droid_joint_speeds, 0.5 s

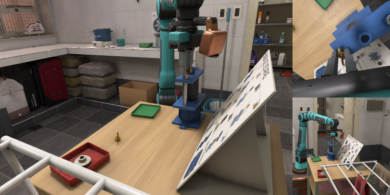R joints -10 3 91 0 86 -37, 684 115 1012, 0 0 -100, -74 67 0, 17. Camera 1333 107 1170, -91 -18 -36, -18 98 -5

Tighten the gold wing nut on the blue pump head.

[0.00, 0.00, 0.00, 0.00, 0.01, 1.03, 1.00]
